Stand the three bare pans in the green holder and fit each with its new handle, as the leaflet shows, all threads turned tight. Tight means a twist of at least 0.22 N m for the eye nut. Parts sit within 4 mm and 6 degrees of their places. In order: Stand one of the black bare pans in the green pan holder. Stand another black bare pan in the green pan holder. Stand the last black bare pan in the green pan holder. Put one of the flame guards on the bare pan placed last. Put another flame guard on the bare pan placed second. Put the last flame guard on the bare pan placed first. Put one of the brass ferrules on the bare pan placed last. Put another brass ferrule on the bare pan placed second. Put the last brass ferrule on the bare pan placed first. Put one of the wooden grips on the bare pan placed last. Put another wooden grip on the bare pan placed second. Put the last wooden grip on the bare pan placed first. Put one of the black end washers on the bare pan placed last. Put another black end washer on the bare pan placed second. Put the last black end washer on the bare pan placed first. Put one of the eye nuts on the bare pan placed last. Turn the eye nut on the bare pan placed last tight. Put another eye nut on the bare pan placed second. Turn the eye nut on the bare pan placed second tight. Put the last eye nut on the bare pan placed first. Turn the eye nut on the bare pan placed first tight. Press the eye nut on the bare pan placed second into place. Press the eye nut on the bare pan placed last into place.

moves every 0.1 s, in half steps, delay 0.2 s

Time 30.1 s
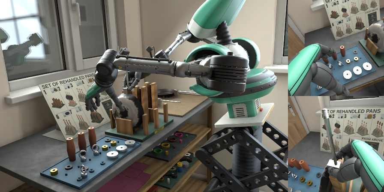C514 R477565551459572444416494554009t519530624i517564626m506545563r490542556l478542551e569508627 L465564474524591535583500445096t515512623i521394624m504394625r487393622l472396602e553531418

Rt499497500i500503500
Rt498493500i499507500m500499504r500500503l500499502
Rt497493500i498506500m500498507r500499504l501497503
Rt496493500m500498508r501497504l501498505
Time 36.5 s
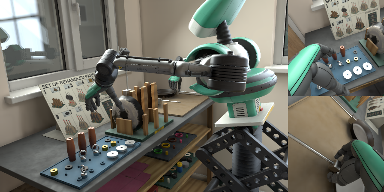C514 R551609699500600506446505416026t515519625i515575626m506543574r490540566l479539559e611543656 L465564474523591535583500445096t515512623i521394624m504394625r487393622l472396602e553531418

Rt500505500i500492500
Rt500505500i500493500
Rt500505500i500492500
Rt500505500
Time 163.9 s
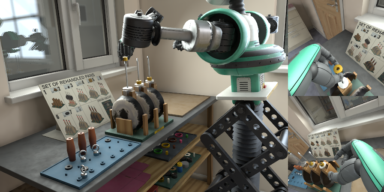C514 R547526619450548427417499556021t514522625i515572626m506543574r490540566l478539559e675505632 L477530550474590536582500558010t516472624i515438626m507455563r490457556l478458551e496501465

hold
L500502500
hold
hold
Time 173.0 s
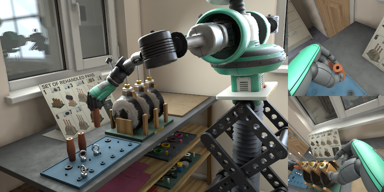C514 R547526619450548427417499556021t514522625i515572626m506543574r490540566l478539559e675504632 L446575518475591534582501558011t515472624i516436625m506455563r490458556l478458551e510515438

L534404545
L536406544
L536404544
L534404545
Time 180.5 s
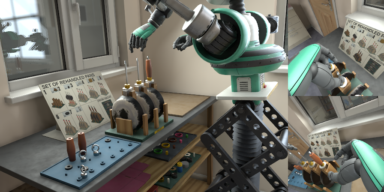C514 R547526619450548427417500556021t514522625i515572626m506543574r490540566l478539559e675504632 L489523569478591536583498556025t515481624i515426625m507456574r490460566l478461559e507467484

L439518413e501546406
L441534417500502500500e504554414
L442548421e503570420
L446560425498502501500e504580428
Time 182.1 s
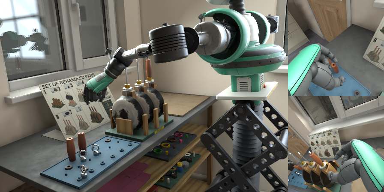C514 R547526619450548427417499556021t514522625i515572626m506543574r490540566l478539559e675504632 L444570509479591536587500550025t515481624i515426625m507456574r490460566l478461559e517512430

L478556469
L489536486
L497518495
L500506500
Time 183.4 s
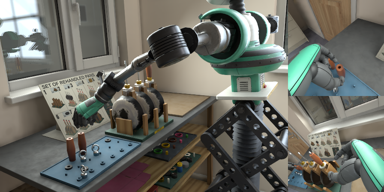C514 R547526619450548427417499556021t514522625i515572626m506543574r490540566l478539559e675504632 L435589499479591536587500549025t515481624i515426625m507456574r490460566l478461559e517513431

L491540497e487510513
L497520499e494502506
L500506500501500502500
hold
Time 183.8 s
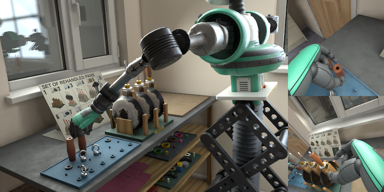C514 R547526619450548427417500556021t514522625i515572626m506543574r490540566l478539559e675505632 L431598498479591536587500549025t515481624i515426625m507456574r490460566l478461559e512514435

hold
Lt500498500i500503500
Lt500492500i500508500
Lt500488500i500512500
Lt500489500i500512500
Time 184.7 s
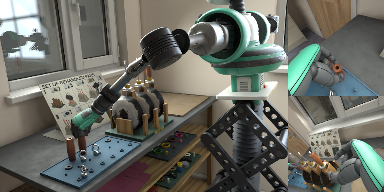C514 R547526619450548427417499556021t514522625i515572626m506543574r490540566l478539559e675504632 L431599498479591537587500549013t515473625i515434626m507456574r490460566l478461559e512514436

Li502516494m500500497r500500497l501499497
Lt501481494i502518494m500500497r500500497
Lm500500497r500500497l500499498
Lm500500497r500500497l500500498
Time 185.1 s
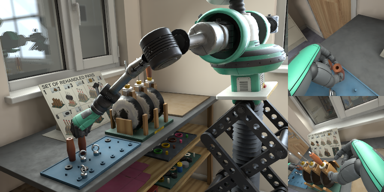C514 R547526619450548427417499556021t514522625i515572626m506543574r490540566l478539559e675504632 L431599498479591537587500549011t515471624i516436625m507456570r490460562l479460556e512514436

hold
L500496500m500500497r500499497l500499498
L503482501
L505464504m500500497l500499498
L513438516m500499498r500499499
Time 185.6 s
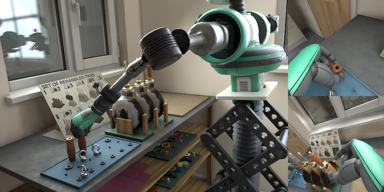C514 R547526619450548427417500556021t514522625i515572626m506543574r490540566l478539559e675504632 L431599498479591537587500549010t515471624i515436625m507456566r490459559l479460553e512514436

L521418529
L532406541
L540406550m500500499r499499499l500499500
L542406554
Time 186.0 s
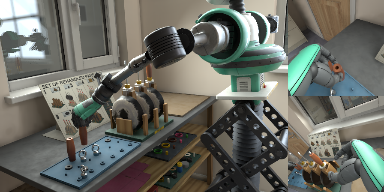C514 R547526619450548427417500556021t514522625i515572626m506543574r490540566l478539559e675504632 L434587501479590537587501549011t515471624i515436625m507455563r490458557l478459551e515513432

L542408554
L542408554
L543408555
L542406557
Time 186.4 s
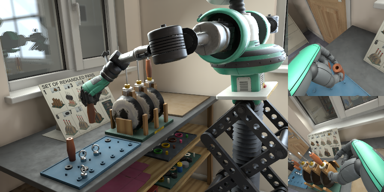C514 R547526619450548427417499556021t514522625i515572626m506543574r490540566l478539559e675504632 L442567511478590537587501549011t515471624i515436625m507455562r490457556l478458551e516511431

Re502500499 L542406557e474470526
L543406555
L542404554
L543406555
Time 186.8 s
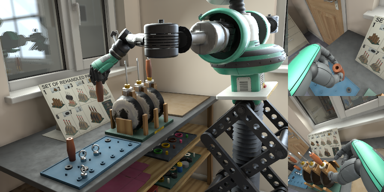C514 R547526619450548427417499556021t514522625i515572626m506543574r490540566l478539559e675504632 L451548522478590537587501549011t515471624i515436625m507455562r490457556l478458551e512507436

L542406557
L544408557e473448553
L545410559e477444556
L548416562e479444564
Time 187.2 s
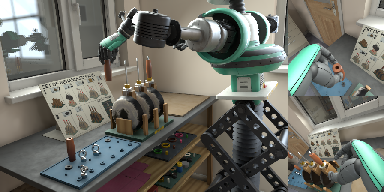C514 R547526619450548427417499556021t514522625i515572626m506543574r490540566l478539559e675504632 L460528533478590537587501549011t515471624i515436625m507455562r490457556l478458551e506500444

L552424566e483446569
L557440573e485448576
L561456579e494442578
L566478583e508430578
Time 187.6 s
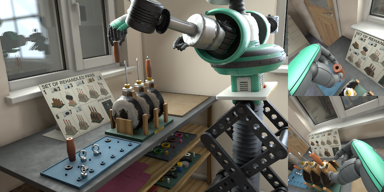C514 R547527619450548427417500556021t514522625i515572626m506543574r490540566l478539559e675505632 L471511546478591537587501549011t515471624i515436625m507455562r490457556l478458551e501488458

L567498581e516434576
L555512567e509460566
L540520550e508474549
L521520529e507482526
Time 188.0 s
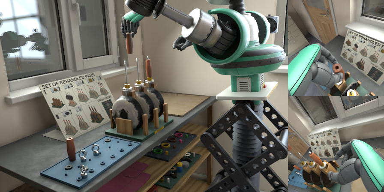C514 R547526619450548427417500556021t514522625i515572626m506543574r490540566l478539559e675505632 L485505563478591536587501549011t515471624i515436625m507455562r490457556l478458551e502474475

L509516511e507488507
Le503494498
hold
hold
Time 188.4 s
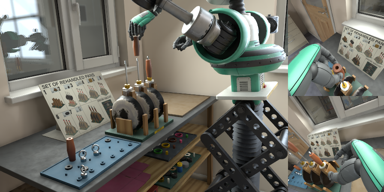C514 R547526619450548427417500556021t514522625i515572626m506543574r490540566l478539559e675504632 L490510570478591537587501549011t515471624i515436625m507455562r490457556l478458551e504470482

hold
L500500500502500499500
L497502499
L496506498501500497500
L497508495501500497500
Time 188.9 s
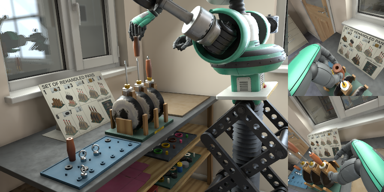C514 R547526619450548427417500556021t514522625i515572626m506543574r490540566l478539559e675504632 L491510570479590537587500549011t515471624i515436625m507455562r490457556l478458551e504470482

L498508497
L499508498502500499500
L499510498
L499510498
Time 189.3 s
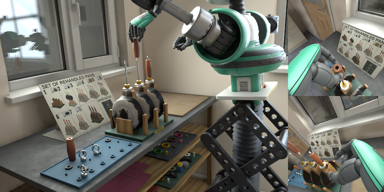C514 R547526619450548427417500556021t514522625i515572626m506543574r490540566l478539559e675504632 L490511569480591538587499549011t515471624i515436625m507455562r490457556l478458551e504471481

L500508500
hold
hold
hold
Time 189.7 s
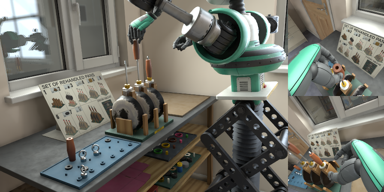C514 R547526619450548427417500556021t514522625i515572626m506543574r490540566l478539559e675504632 L490513569481590538587498549011t515471624i515436625m507455562r490457556l478458551e503472480

L502514499
L502534499
L500556500e491514504
L501572502e490516507
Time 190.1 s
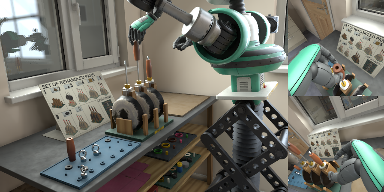C514 R547526619450548427417499556021t514522625i515572626m506543574r490540566l478539559e675504632 L490516569481590538587498549011t515471624i515436625m507455562r490457556l478458551e503472481

L501576502
L503576501
L503562501
L500546500
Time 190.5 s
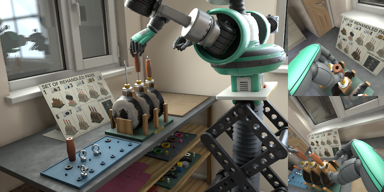C514 R547526619450548427417500556021t514522625i515572626m506543574r490540566l478539559e675504632 L490530569481590538587498549011t515471624i515436625m507455562r490457556l478458551e500476482

L500528500
L500516500t500486496i502514496
Lt500495499i501505499
Lt500501500i500499500
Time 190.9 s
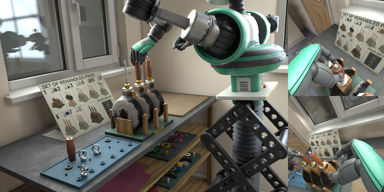C514 R547526619450548427417499556021t514522625i515572626m506543574r490540566l478539559e675504632 L490539570481590538587498549011t515471624i515436625m507455562r490457556l478458551e498480484

Lt500501500i500499500
Lt500502500i500498500
Lt500502500i500498500
Lt500506500i500495500m500500502r500501501l500501501
Lt500507500i500493500m500501506r500501504l500500503
L502500499m500502507l500501504
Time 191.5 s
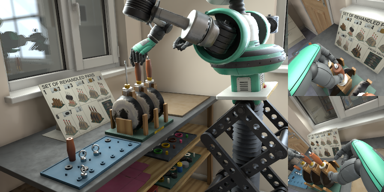C514 R547526619450548427417500556021t514522625i515572626m506543574r490540566l478539559e675504632 L490540570481590538587498549016t515475624i515432625m507455562r490457556l478458551e498481484

Lm499501507r500501507l501502505
Lm499500506
Lr500501505
Lr500500502l500500502
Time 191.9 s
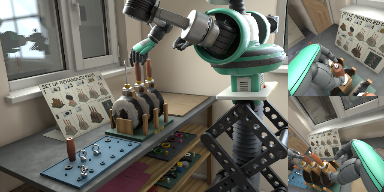C514 R547526619450548427417499556021t514522625i515572626m506543574r490540566l478539559e675504632 L490540570481590538587498549024t515481624i515426625m506457571r490459563l478460556e498481484

hold
Lm500500501
L500496500
L499484498
L498470497e508484490
L489450486e510480472
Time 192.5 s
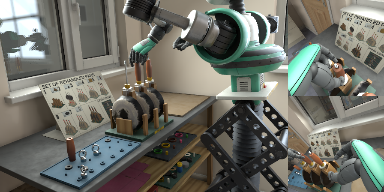C514 R547526619450548427417500556021t514522625i515572626m506543574r490540566l478539559e675504632 L490540570481590538587498549025t515481624i515426625m506457574r490460566l478460559e498481484

L478436469l501501501
L461444444
L449466426
L440488415e513530403
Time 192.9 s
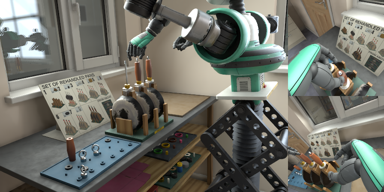C514 R547526619450547427417499556021t514522625i515572626m506543574r490540566l478539559e675504632 L488530567481590538587498549025t515481624i515426625m506457574r490460566l478461559e500478479

L438504412e519538404
L440518415e520548410
L442534418498500501500e521556419
L444546422e525556429
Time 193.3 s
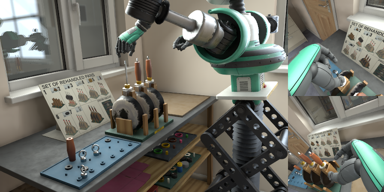C514 R547526619450548427417500556021t514522625i515572626m506543574r490540566l478539559e675504632 L476526550481590538587498549025t515481624i515426625m506457574r490459566l479461560e503483459

L446556425
L448562427
L450566427
L453568431
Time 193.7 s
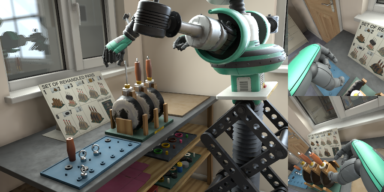C514 R547526619450548427417500556021t514522625i515572626m506543574r490540566l478539559e675504632 L463535534481590538587498549025t515481624i515426625m506457574r490459566l479461560e508496443

L454568432
L452568433499500503500
L451570432
L453570431
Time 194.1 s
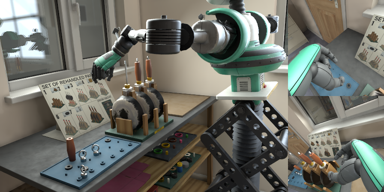C514 R547526619450548427417499556021t514522625i515572626m506543574r490540566l478539559e675504632 L453549519481591538587498549025t515481624i515426625m506457574r490459566l479461560e515507433

L453570431
L453570431498500501500
L452568433
L452568433
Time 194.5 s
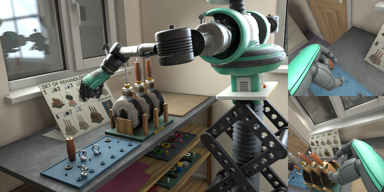C514 R547526619450548427417499556021t514522625i515572626m506543574r490540566l478539559e675504632 L442564505480591538587499548025t515481624i515426625m506457574r490459566l479461560e521513427

L455566438
L466558451
L477548468
L487532484
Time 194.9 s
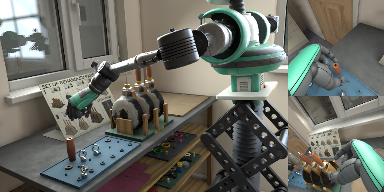C514 R547526619450548427417499556021t514522625i515572626m506543574r490540566l478539559e675504632 L432579491480591537588499548025t515481624i515426625m506457574r490459566l479461560e523514426

L495518496
hold
hold
L500498500
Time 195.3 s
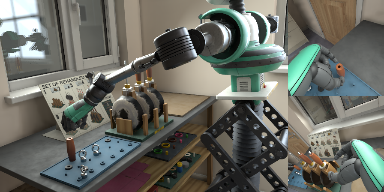C514 R547526619450548427417499556021t514522625i515572626m506543574r490540566l478539559e675504632 L429587486480591537588499548025t515481624i515426625m506457574r490459566l479461560e521514427

hold
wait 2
L488516496498498501500
L474534493
L473548491
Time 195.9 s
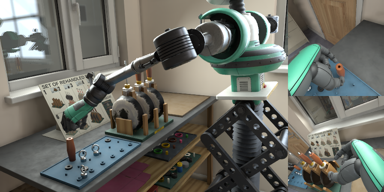C514 R547526619450548427417499556021t514522625i515572626m506543574r490540566l478539559e675504632 L429587486480591537588500548025t515481624i515426625m506457574r490459566l479461560e521514428

L480548494499500503500
L490538495e485506517
L496520498e493508507
L502508499
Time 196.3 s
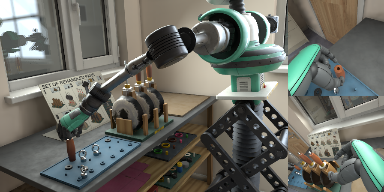C514 R547526619450548427417500556021t514522625i515572626m506543574r490540566l478539559e675504632 L424596485479591536587501549025t515481624i515426625m506457574r490459566l479461560e515513433

hold
hold
Lt500497500i500502500
Lt500492500i500508500
